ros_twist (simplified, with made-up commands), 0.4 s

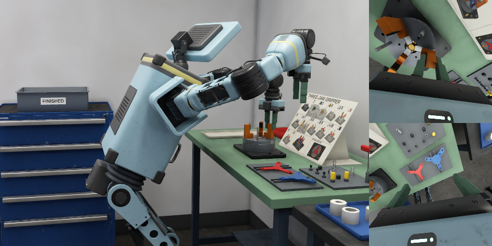R 462 -401 309, 1 0 -100, -27 -96 0, 110. L 537 -2 134, -1 -1 -100, 50 -87 0, 25. Base. Camera -327 -1887 487, 23 96 -17, 97 -24 1

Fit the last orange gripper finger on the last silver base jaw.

right_twist: {linear: {x: 0.000, y: 0.000, z: 0.000}, angular: {x: 0.00, y: 0.00, z: 0.00}}
right_gripper: {position: 0.110}
left_twist: {linear: {x: 0.001, y: 0.001, z: -0.020}, angular: {x: 0.00, y: 0.00, z: 0.00}}
left_gripper: {position: 0.016}
cmd_vel: {linear: {x: 0.000, y: 0.000}, angular: {z: 0.000}}
